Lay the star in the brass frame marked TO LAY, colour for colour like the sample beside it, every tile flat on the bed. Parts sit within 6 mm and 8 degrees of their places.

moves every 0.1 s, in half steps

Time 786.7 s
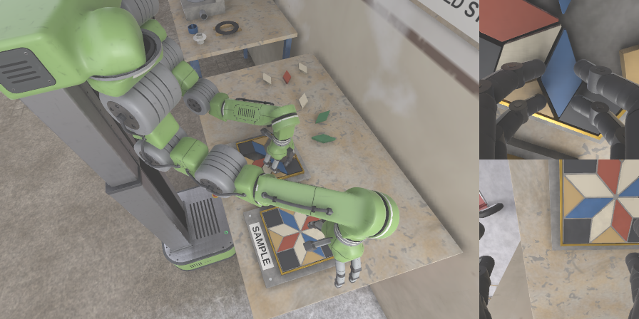C556 R552669291499600500471500596126t518426647i518574647m482574647r482426647e486626326 L528706379500600500575500566024t519520647i518480646m482480647r482520646e461653417

L498486514500502498500t500503499i500497500m500497500r500503500
L496472530t500508499i500492500m500491500r500508500
L497468558500504500500t500508500i500492500
L497474586500506500500
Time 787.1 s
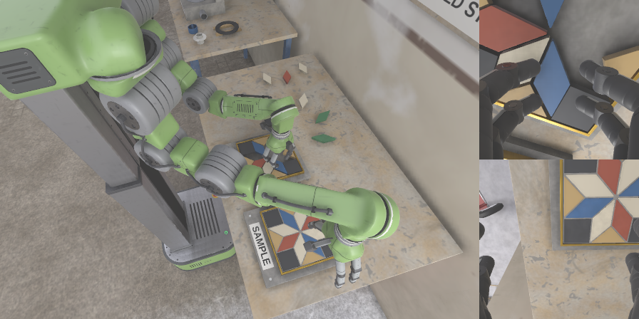C556 R552669291499600500471500596126t518426647i518574647m482574647r482426647e486626326 L528702386501600500576499565037t519527646i518474647m482474647r482526646e460653420

L497486604500508500500
L497496610500508500500
L497500612500508502500
L497500610502508502500
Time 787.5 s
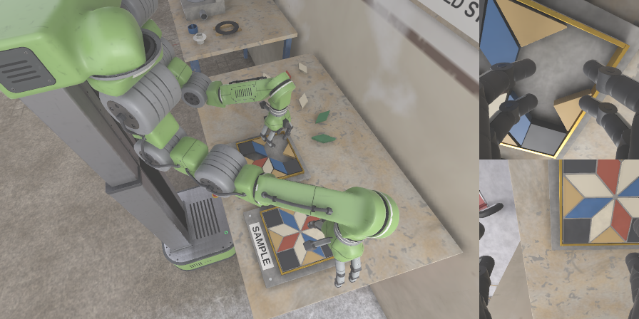C556 R552669291499600500471500596126t518426647i518574647m482574647r482426647e486626326 L528700409500600499580500560041t519528647i518472647m482471647r482528646e455655429

L497498610502508500500
L497498610502508500500
L495500610502508500500
L495500610502508500500
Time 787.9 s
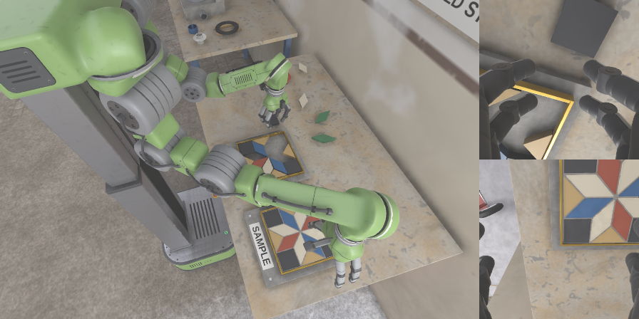C556 R552669291499600500471500596126t518426647i518574647m482574647r482426647e486626326 L527700432500600499583500555041t519528647i518472647m482471647r482528646e452656437

L497500612500508500500
L497500612500508500500
L497500610502508500500
L497500610502508500500
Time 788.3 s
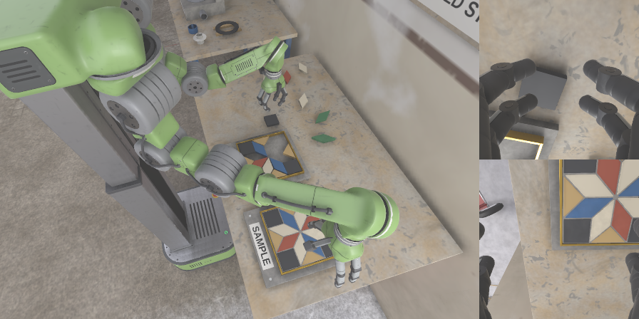C556 R552669291499600500471500596126t518426647i518574647m482574647r482426647e486626326 L526700456500600499587501550041t519528647i518472647m482471647r482528646e452655444

L497498610502508498500
L497498612502508498500
L495500610502508500500
L497498610502508500500
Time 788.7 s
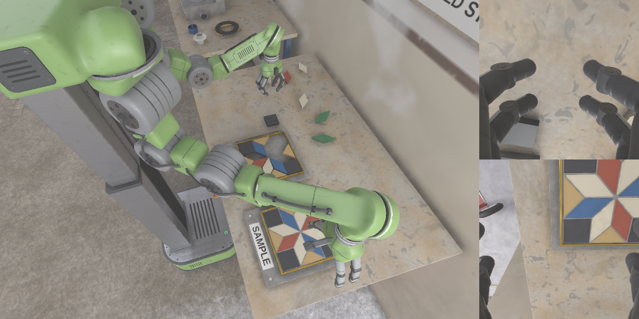C556 R552669291500600500471500596126t518426647i518574647m482574647r482426647e486626326 L526700480500600499590500544041t519528647i518472647m482471647r482528646e456652452

L497500610502508500500
L497502608502506500500
L497514602502506498500
L497526590502506498500
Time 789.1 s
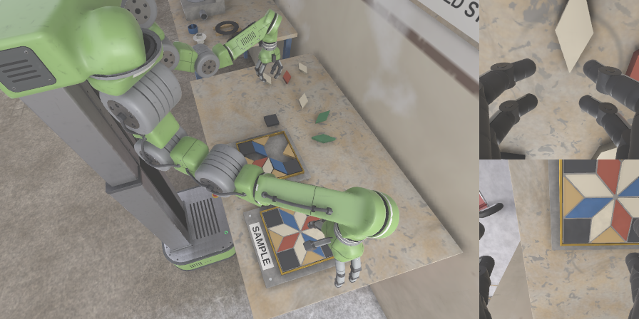C556 R552669291500600500471500596126t518426647i518574647m482574647r482426647e486626326 L525702503500600499592500540041t519528647i518472647m482471647r482528646e461649462

L497532560
L498532532502502500500
L498520510
hold
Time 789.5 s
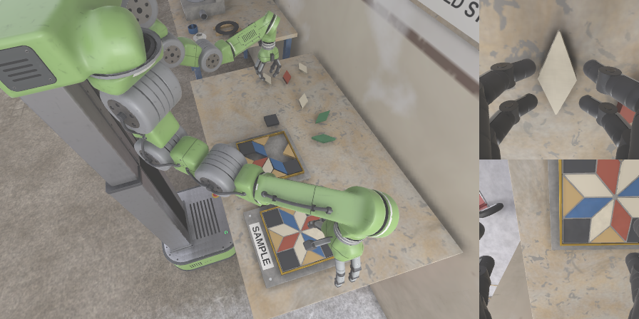C556 R552669291500600500471500596126t518426647i518574647m482574647r482426647e486626326 L525708512500600499593500538041t519528647i518472647m482471647r482528646e462648467

hold
hold
hold
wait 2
L500500500
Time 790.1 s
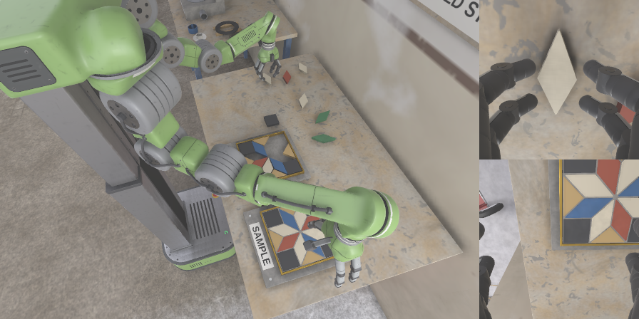C556 R552669291499600500471500596126t518426647i518574647m482574647r482426647e486626326 L525708511500600500593500538041t519528647i518472647m482471647r482528646e462648467

hold
hold
hold
L494504498500502500500t500498500i500501500m500502500r500499500
L492510498500504500500t500495499i500507499m500507499r500494499
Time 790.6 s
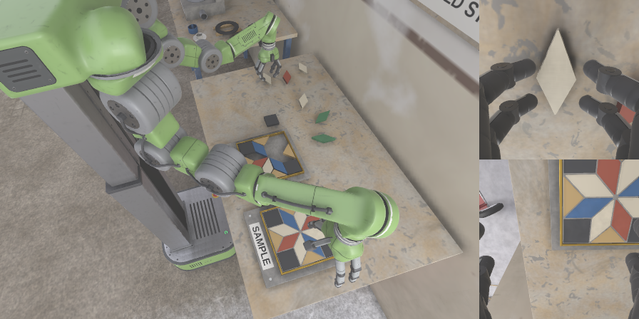C556 R552669291499600500471500596126t518426647i518574647m482574647r482426647e486626326 L525709511500600500593500537041t519528647i518472647m482472647r482528646e462648466

L494512498t500497500i500502500m500502500r500499500
L496510500i500501500r500499500
Lt500496499i500504499m500504499r500496499
L498500500t500498500i500502500m500502500r500499500
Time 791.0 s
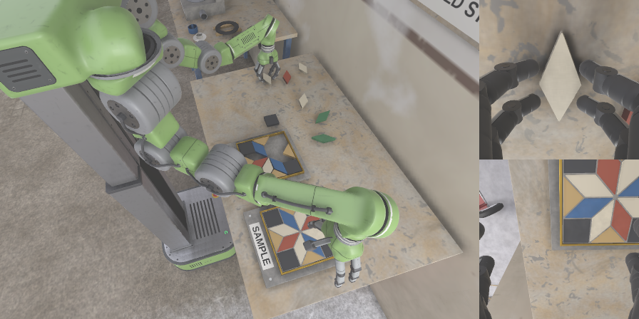C556 R552669291499600500471500596126t518426647i518574647m482574647r482426647e486626326 L525711511500600500593500536034t519524646i518475646m482475646r482525646e462649466

Li500502500m500503500r500498500
Lt500495499i500506499m500507499r500494499
Lt500496501i500503501m500503501r500497501
Lt500491501i500508501m500508501r500493501
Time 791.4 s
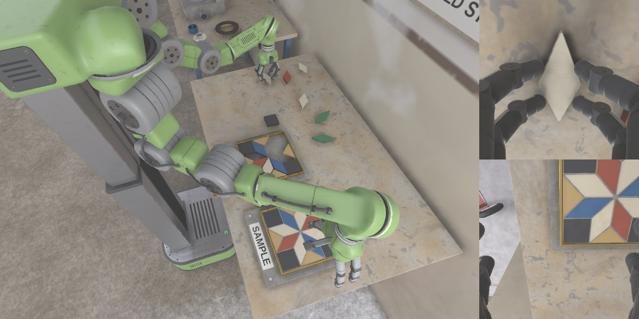C556 R552669291499600500471500596126t518426647i518574647m482574647r482426647e486626326 L525711511500600500593500536024t519520646i518480646m482481646r482520645e462649466

Lt500491501i500509501m500508501r500491501
Lt500499499i500503499m500503499r500498499
Lt500498496i500505496m500506496r500496497
Lt500492496i500512495m500513495r500489496
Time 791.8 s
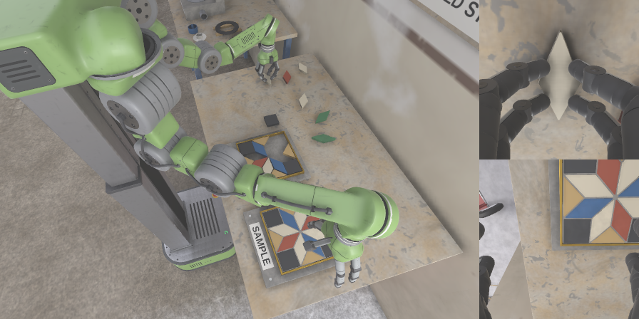C556 R552669291500600500471500596126t518426647i518574647m482574647r482426647e486626326 L525711511500600500593500536016t519516646i518484646m482484646r482518646e462649466

Lt500490497i500513496m500514496r500486496
Lt500492499i500512497m500513497r500487497
Lt500491498i500513496m500514496r500486496
L498500500m500514495
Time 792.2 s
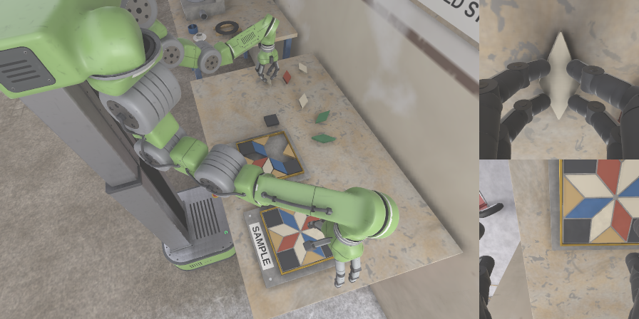C556 R552669291500600500471500596126t518426647i518574647m482574647r482426647e486626326 L525710511500600500593500536013t519514646i518484647m482484647r482517647e462649466

L498488496
L496472490500498500500
L494454472500492498500t499494498i500510497m500510497r500490497
L487448448500486500500
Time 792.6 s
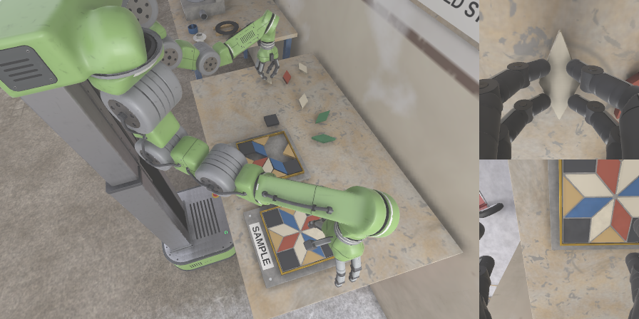C556 R552669291499600500471500596126t518426647i518574647m482574647r482426647e486626326 L524704507501600500592499540013t519513647i518484647m482485647r482517647e460649464

L483456424500480500500i500510496m500511496r500489496
L483472406498476500500t499493497i500511495m500512495
L481488398498474502500t499492497i500513495m500513495r500487495
L481496396498472502500m500514495
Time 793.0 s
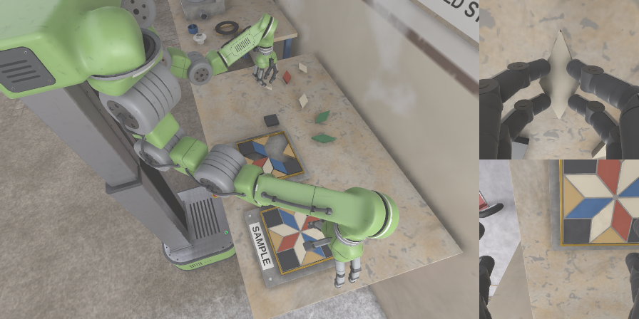C556 R552669291499600500471500596126t518426647i518574647m482574647r482426647e486626326 L521699487501600500583499555013t519514647i518484647m482485647r482517647e454652455

L481500396498472502500
L481500394498472500500
L481500394498472500500
L479500396498472500500
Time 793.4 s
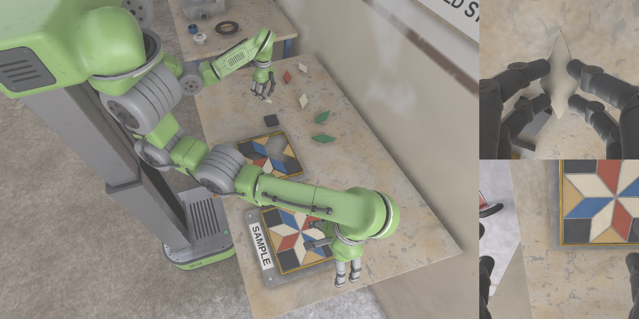C556 R552669291499600500471500596126t518426647i518574647m482574647r482426647e486626326 L518699464501600500570499571013t519514647i518484647m482485648r482517647e446656445

L479500396498472502500
L481500396498472502500
L481500396498472500500
L481500396498474500500
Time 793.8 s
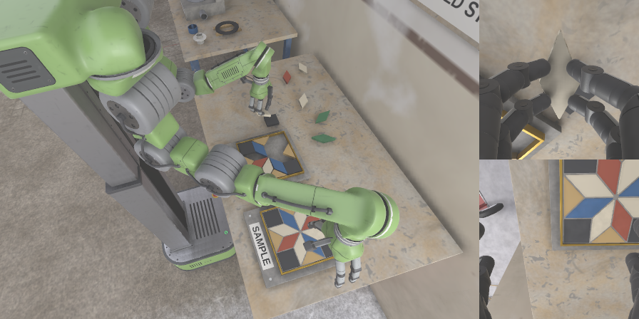C556 R552669291499600500471500596126t518426647i518574647m482574647r482426647e486626326 L514699442501600500554499584013t519514647i518484647m482485648r482517647e440658440

L479500396498474500500
L479498396498472500500
L481498396498472500500
L481498396498472500500
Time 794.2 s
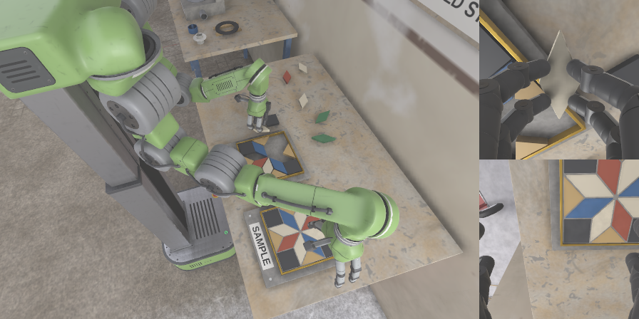C556 R552669291499600500471500596126t518426647i518574647m482574647r482426647e486626326 L510699419501600500536499593013t519514647i518484647m482485648r482517647e438660435

L481500398498472500500
L483500398498474500500
L483504406498476500500
L485508418498478500500
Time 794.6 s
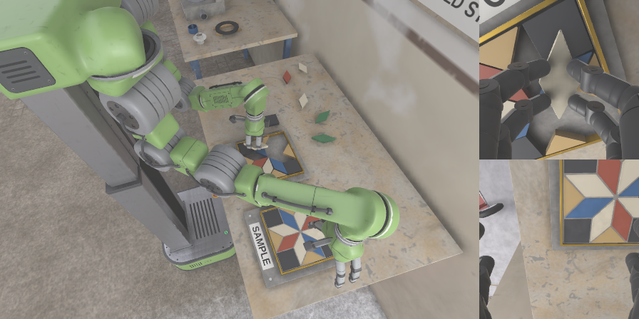C556 R552669291499600500471500596126t518426647i518574647m482574647r482426647e486626326 L507700398501600501517499598013t519514647i518484647m482485648r482517647e441661430

L487512444498484500500
L492512466498490500500
L496508486
Lt500494497i500510496m500510496r500490496
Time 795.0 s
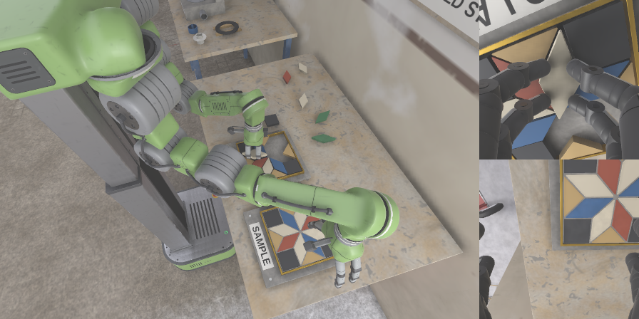C556 R552669291499600500471500596126t518426647i518574647m482574647r482426647e486626326 L506702391500600500511500599013t519514647i518484647m482485648r482517647e442662428

hold
L498498502498500500500
Lt499494498
hold
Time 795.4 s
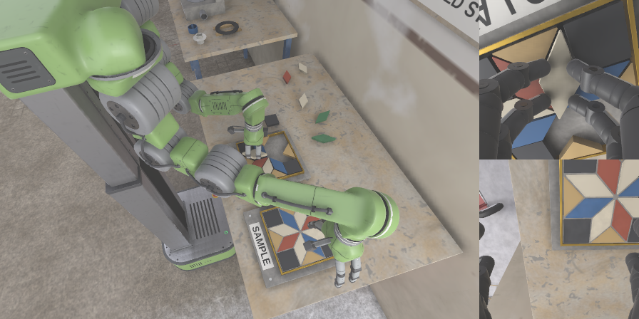C556 R552669291499600500471500596126t518426647i518574647m482574647r482426647e486626326 L506702392500600499511500599013t519514647i518485647m482485647r482517647e442662428

hold
L500502500500502500500
L500504500
L500508502502502500500
